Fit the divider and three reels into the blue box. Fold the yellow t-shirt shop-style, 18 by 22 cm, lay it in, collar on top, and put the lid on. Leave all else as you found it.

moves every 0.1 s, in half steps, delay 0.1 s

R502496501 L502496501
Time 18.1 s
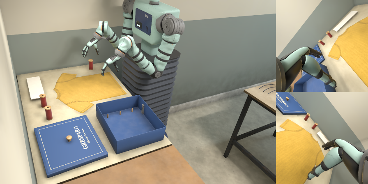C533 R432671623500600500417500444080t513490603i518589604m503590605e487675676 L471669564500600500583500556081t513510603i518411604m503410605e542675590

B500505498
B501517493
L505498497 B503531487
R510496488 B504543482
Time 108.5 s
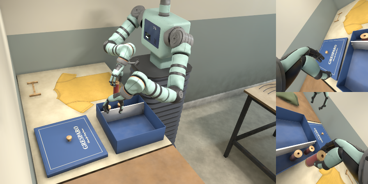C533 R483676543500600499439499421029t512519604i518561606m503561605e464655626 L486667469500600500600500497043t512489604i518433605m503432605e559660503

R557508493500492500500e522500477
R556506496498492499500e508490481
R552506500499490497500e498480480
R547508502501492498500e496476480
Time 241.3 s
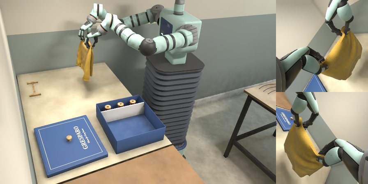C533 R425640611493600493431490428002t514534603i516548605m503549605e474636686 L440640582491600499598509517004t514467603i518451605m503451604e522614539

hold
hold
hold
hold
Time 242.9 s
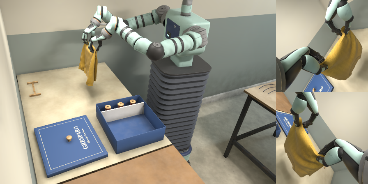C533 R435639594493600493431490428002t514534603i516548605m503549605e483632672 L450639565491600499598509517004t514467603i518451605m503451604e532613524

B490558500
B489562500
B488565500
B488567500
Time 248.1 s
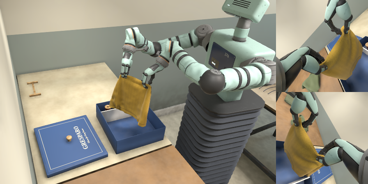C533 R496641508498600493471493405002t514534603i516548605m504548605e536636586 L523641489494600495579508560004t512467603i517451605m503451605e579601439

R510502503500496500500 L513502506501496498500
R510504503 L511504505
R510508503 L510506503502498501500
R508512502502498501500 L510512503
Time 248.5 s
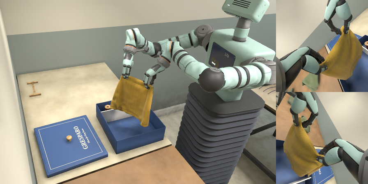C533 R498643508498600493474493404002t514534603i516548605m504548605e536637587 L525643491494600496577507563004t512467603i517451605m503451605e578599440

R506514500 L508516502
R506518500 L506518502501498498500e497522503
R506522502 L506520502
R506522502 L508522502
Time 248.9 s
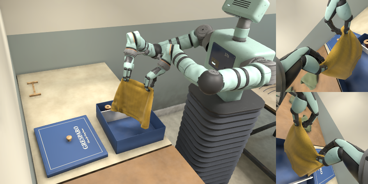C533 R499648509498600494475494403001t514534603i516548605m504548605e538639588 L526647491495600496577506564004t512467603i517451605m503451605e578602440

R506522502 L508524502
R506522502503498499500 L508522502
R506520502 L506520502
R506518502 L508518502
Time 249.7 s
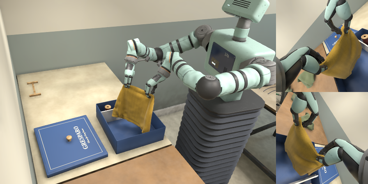C533 R501657510499600495475495403001t514534603i516548605m504548605e541646589 L528657493496600497577505564004t512467603i517451605m503451605e578608441

R518510510502510501500 L510508501500508500500
R519510512503512499500 L513510500500512500500
R523508513501514498500 L515510500503514499500
R523508513500514500500 L513508500501514498500
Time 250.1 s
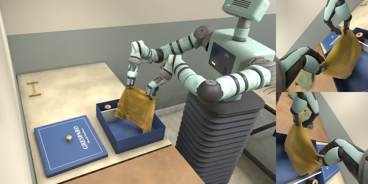C533 R505660512499600497467496406002t514534603i516548605m504548605e543649593 L531660493497600498582504557004t512467603i517451605m503451605e579612438

R523508513502514501500 L512508502501516498500
R524508516503516499500 L514506502501516498500
R525506514503516499500 L512506502501514498500e512524487
R523506513503514499500 L512506502502514501500
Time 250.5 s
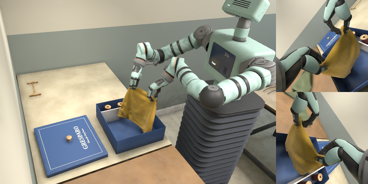C533 R510663516499600498456497410002t514534603i516548605m504548605e545652597 L533663493498600499588502547004t513467603i517451605m503451605e581615435

R521504513501512498500 L512506502502512501500
R520504510501510498500 L512504502501510498500
R518504510502508501500 L511502504501510498500
R517504512502508501500 L511504505500510500500m501506497
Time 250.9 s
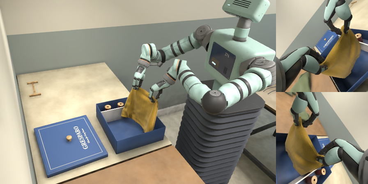C533 R514664518499600498448498414002t514534603i516548605m504548605e547653600 L535664494498600500592501539004t513468603i517451605m503451605e584619433

R519504512501510498500 L511504505500508500500t502481492
R520502510501510498500e509512505 L511502504500508500500
R518502510502508501500 L511502504501508498500
R518502510502508501500 L509502505501508498500
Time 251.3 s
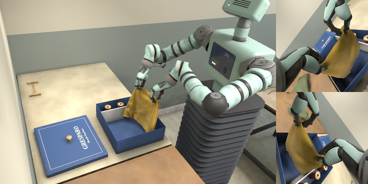C533 R518666521499600499442499418002t514534603i516548605m504548605e549655603 L537666495499600500595501532004t513467604i517451605m504452605e585621432

R518502510501508498500i501487495 L509502505500508500500
R517502512501508498500 L511502505500508500500
R515502511500508500500 L511502505500508500500
R516502509502506501500 L510502507500508500500
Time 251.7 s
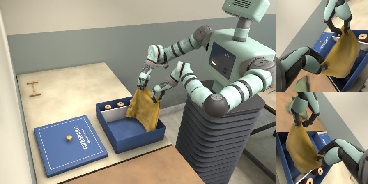C533 R521667523500600500438500422002t514534603i517548605m504548605e551657605 L538667496499600500596501527003t514467604i517451605m504452605e586622431

R517500512502506501500t501518492 L510500507501508498500
R517500512500508500500 L509500505501508498500
R516500509501508498500 L509500505500506500500
R516500509501506498500 L510498507500506500500
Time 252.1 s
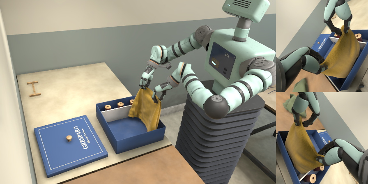C533 R524668525500600500433500426002t514534603i518548605m504548605e552658607 L540668497500600500598500520003t514467604i517451605m504452605e586623431

R514498509500504500500 L510498507500506500500
R508496507 L507498504
hold
hold
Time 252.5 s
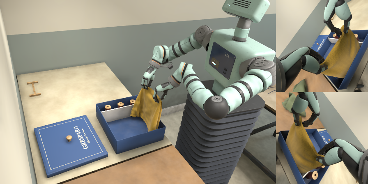C533 R526668527500600500431500428002t514534603i518548605m504548605e553658609 L542668499500600500598500517003t514467604i517451605m504452605e586624431

R503498499
hold
hold
hold
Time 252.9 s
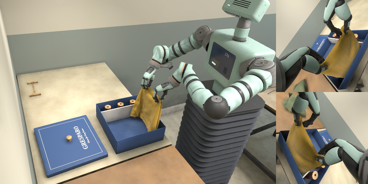C533 R526668527500600500431500428002t514534603i518548605m504548605e553658608 L541668498500600500598500517003t514467604i517451605m504452605e586624431

hold
hold
hold
hold
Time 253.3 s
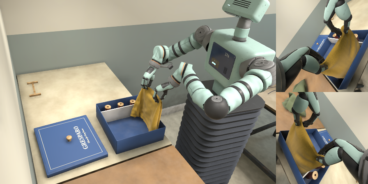C533 R527668527500600500431500428002t514534603i518548605m504548605e553658608 L541668498500600500598500517003t514467604i517451605m504452605e586624431

hold
hold
hold
hold
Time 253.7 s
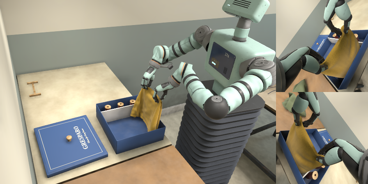C533 R526668527500600500431500428002t514534603i518548605m504548605e553658608 L541668498500600500598500517003t514467604i517451605m504452605e586624431

hold
hold
hold
hold
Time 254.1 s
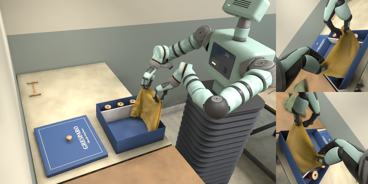C533 R526668527500600500431500428002t514534603i518548605m504548605e553658608 L541668498500600500598500517003t514467604i517451605m504452605e586624431

hold
hold
hold
R506500502 L506500502
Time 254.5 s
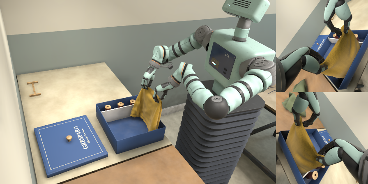C533 R526668527500600500431500428002t514534603i518548605m504548605e553658608 L541668498500600500598500517003t514467604i517451605m504452605e586624431

R509504505 L509504505
R509506505 L509506505
R506506502 L508506502
R504506501 L504506499
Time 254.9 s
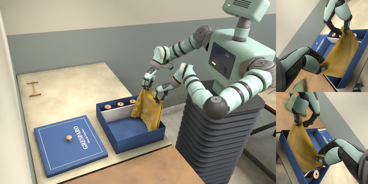C533 R528669528500600500431500428002t514534603i518548605m504548605e554659609 L542669499500600500598500517003t514467604i517451605m504452605e586625431

R503506499 L503506499
R501506498 L501508498
R497508497 L497508497
R493508496 L493508496
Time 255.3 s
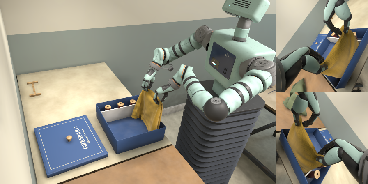C533 R528671528500600500431500428002t514534603i518548605m504548605e555660610 L543671499500600500598500517003t514467604i517451605m504452605e587626431

R492508493 L490508493
R488508492 L488508492
R486508491 L488508492
R486510491 L486510491
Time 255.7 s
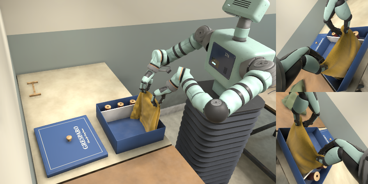C533 R524674526500600500431500428002t514534603i518548605m504548605e556661608 L539674498500600500598500518003t514467604i517451605m504452604e588628431

R486512491 L485512489
R484514491 L485514489
R483516488 L482516490
R481514488 L482516490
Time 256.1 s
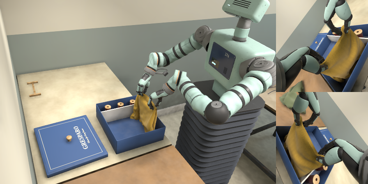C533 R521678524500600500431500428002t514534603i518548605m504548605e556661607 L535678495500600500598500517003t514467604i517451605m504452604e589630431

R482514490 L483514488
R484514491499502502500 L485514489
R484514491 L484514491
R484512491 L486514491499500502500
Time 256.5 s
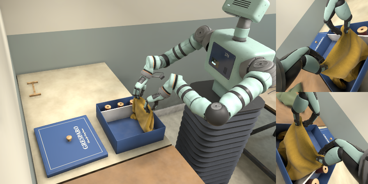C533 R517681522500600500431500428002t514534603i518548605m504548605e556662604 L531681493500600500598500517003t514467604i517451605m504452604e589632431

R486512491 L486512491
R488514492499500502500 L486512491
R488514492 L486512491499500502500
R488512492497500501500 L488512492
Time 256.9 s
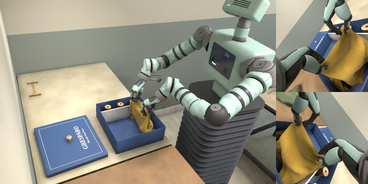C533 R512686519500600500430500428002t514534603i518548605m504548605e555662602 L527685491500600500598500517003t514467604i517451605m504452604e590633431

R487510494 L490512493501500503500
R495506496499500502500 L495506496
R501498498 L500500500499500502500
R502496501
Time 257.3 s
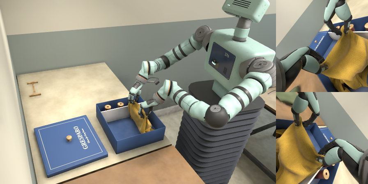C533 R510688518499600499431499428002t514534603i518548605m504548605e556663601 L525688490499600500598501517003t514467604i517451605m504452604e590635432

hold
hold
hold
L503496499
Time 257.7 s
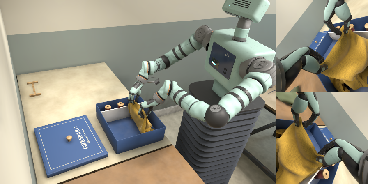C533 R510688518499600499431498428002t514534603i518548605m504548605e556663601 L525688490498600500598502517003t514467604i517451605m504452604e590635432

R501496498
hold
hold
R502498501
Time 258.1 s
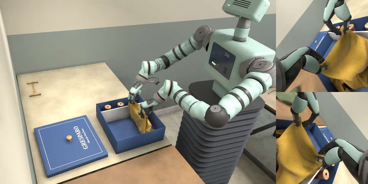C533 R510688518499600499431499428002t514534603i518548605m504548605e555663600 L525688490498600500598502517003t514467604i517451605m504452604e590635432

hold
hold
hold
hold
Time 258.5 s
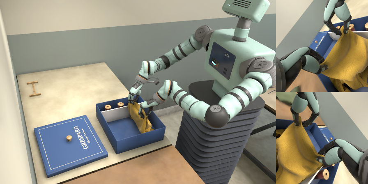C533 R510688518499600499431498428002t514534603i518548605m504548605e555663600 L525688490498600500598502517003t514467604i517451605m504452604e590635432

R495500496 L493500496
R486504491 L486504491
R482506490 L482506490
R482506490 L482508490
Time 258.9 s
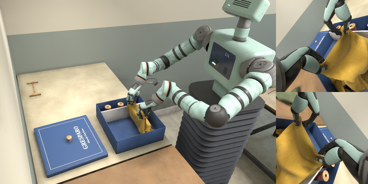C533 R507689517499600499431499428002t514534603i518548605m504548605e555662599 L523689488498600500598502517003t514467604i517451605m504452604e590635432

R484508491497500501500 L484508491
R486508490 L486508490499500502500
R486506491 L486506491
R484506491499500502500 L484506491499500502500
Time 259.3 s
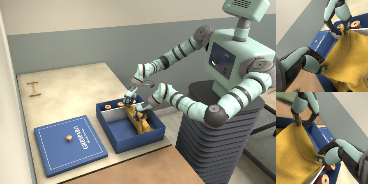C533 R503692514499600498431498428002t514534603i518548605m504548605e554662597 L518691486498600500598502518003t514467604i517451605m504452604e589636433

R484508491 L484508491
R484510491499500502500 L484510491501500503500
R484508491 L485510489501500504500
R486508491497500501500 L486508490
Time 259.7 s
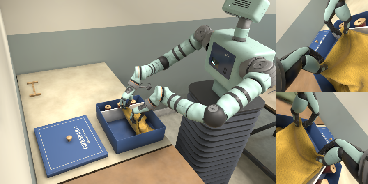C533 R499694512498600498431497428002t514534603i518548605m504548605e553661594 L514694484497600500598503518003t514467604i517451605m504452604e589636434

R486510491497500503500 L486510491499500502500
R486510491 L486510491499500504500
R486510491 L486510491
R484512491497500503500i499486494 L484512491499500504500
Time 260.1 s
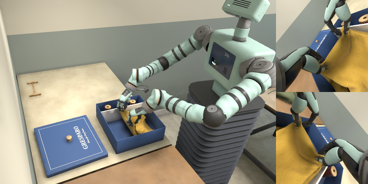C533 R495697510497600497431495428002t514534603i518548605m504548605e552661591 L510697482495600499598505517003t514467604i517451605m504452604e589638435

R483512493 L486512491
R485510493497500503500 L488512492499500504500
R488510492 L488512492
R490510493499500504500 L488510492499500504500
